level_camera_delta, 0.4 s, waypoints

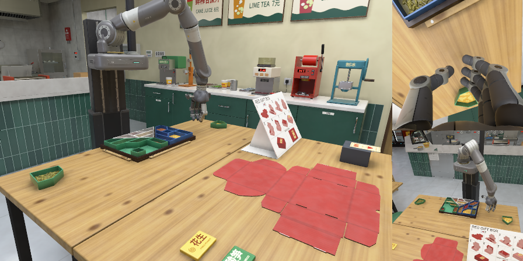R 29 355 1501, -3 100 6, -45 -6 89, 16, tips 0 -20 175, 30 18 178, 0 19 178, -30 19 178. Base. Camera 448, 1 28 96, 100 -2 0

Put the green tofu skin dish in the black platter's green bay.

R593512634496448496500t500500500i500501500m500500500r500500500
